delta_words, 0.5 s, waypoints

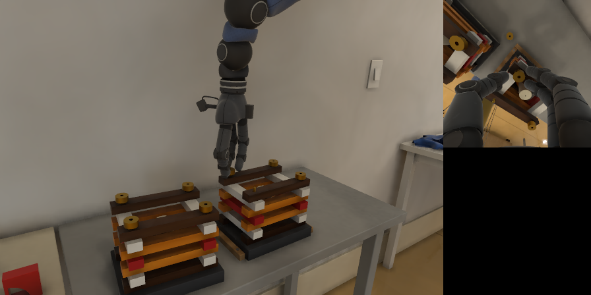R 26 273 707, -1 100 0, 36 0 93, 31, tips 0 -28 176, 15 26 178, -15 26 178. Base. Camera 456, 1 31 95, 100 -2 0

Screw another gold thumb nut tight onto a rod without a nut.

R right 2 down 2 ccw 34 close 14t500507501i500492500m500493500 B500500500
